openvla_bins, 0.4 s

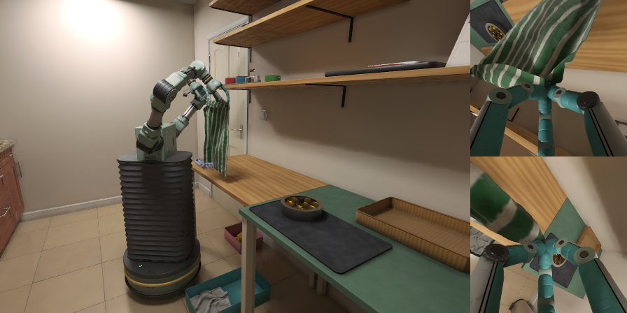R -49 -319 1414, 65 70 29, 58 -21 -79, 2, tips 0 -13 142, 7 -1 146, -7 -2 145. L -198 -377 1651, 61 79 -6, -49 43 76, 2, tips 0 6 146, 10 -6 141, -5 -9 146. Base. Camera 546, 1 -97 -24

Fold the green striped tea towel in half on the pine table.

128 128 128 128 128 128 30 128 128 128 128 128 128 128 128 128 128 128 128 128 128 128 27 128 128 128 128 128 128 128 128 128 128 128 128
